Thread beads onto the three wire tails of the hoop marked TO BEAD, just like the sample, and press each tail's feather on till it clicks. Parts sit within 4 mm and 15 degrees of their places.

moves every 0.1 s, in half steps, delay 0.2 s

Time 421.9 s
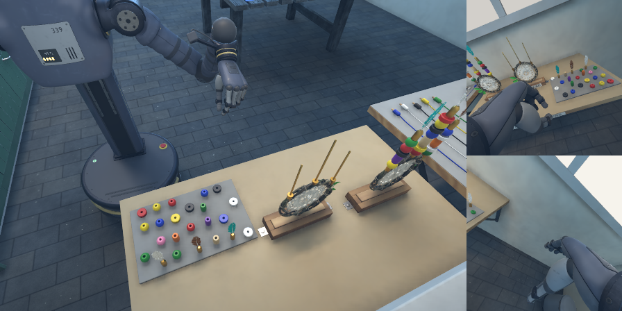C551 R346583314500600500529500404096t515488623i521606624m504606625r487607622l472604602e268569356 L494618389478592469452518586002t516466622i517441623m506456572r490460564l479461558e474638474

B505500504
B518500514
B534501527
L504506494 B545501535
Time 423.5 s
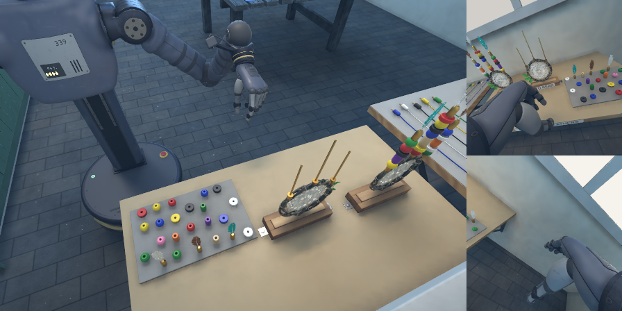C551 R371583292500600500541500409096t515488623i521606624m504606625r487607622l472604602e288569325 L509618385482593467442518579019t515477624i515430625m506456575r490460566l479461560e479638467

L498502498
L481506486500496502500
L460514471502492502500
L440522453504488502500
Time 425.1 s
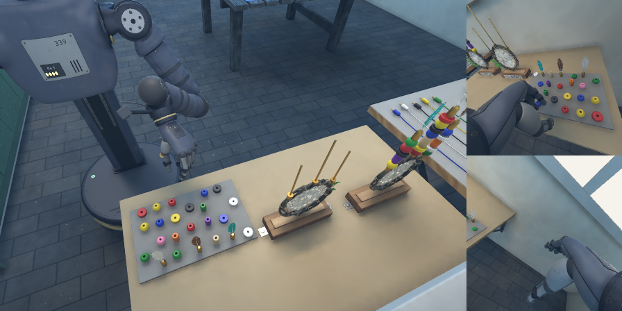C551 R371583292500600500541500409096t515488623i521606624m504606625r487607622l472604602e289569325 L461638344484594470416503555019t515477624i515430625m506456575r490460566l479461560e469648431

L463522457502494502500
L484514477
L495506492
hold
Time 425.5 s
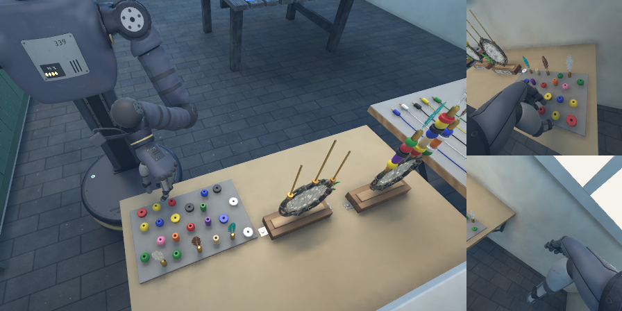C551 R371583292500600500541500409096t515488623i521606624m504606625r487607622l472604602e289569325 L450644332484594471413500549019t515477624i515430625m506456575r490460566l479461560e459650418

hold
L500500500500498500500
hold
hold
hold
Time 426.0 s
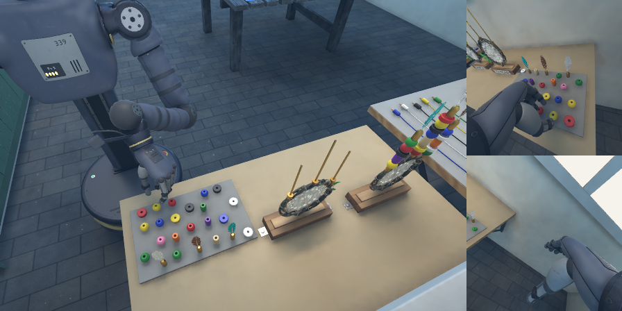C551 R371583292500600500541500409096t515488623i521606624m504606625r487607622l472604602e288569325 L450645332484594470412500548019t515477624i515430625m506456575r490460566l479461560e458650418

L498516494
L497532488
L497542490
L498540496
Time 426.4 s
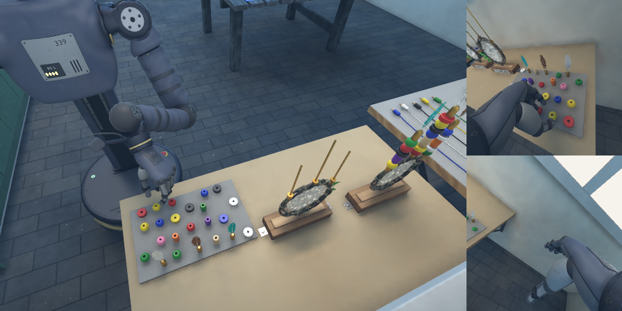C551 R371583292500600500541500409096t515488623i521606624m504606625r487607622l472604602e288569325 L450647331484594470412500548019t515477624i515430625m506456575r490460566l479461560e457650418

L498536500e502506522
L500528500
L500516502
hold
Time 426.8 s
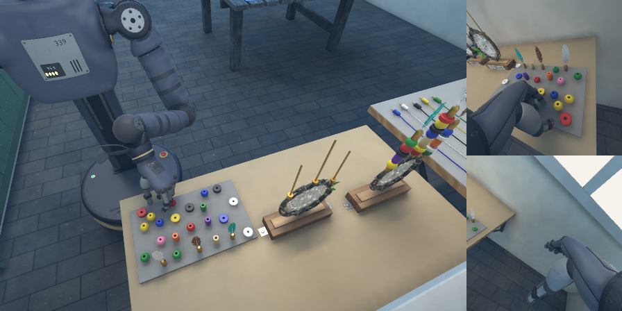C551 R371583292500600500541500409096t515488623i521606624m504606625r487607622l472604602e288569325 L449655330484594470412500548019t515477624i515430625m506456575r490460566l479461560e456652422

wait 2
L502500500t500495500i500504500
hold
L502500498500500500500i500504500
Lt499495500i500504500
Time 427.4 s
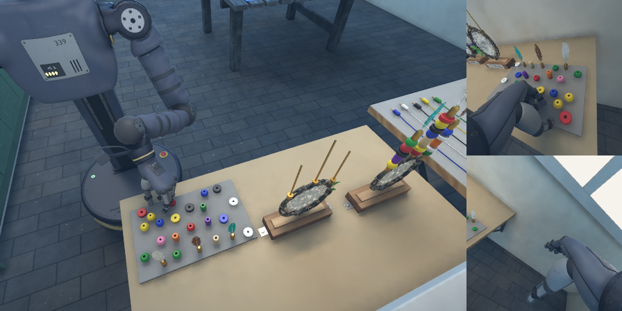C551 R371583292500600500541500409096t515488623i521606624m504606625r487607622l472604602e288569325 L449656330484594470412500548018t515476624i515431625m506456575r490460566l479461560e457652423

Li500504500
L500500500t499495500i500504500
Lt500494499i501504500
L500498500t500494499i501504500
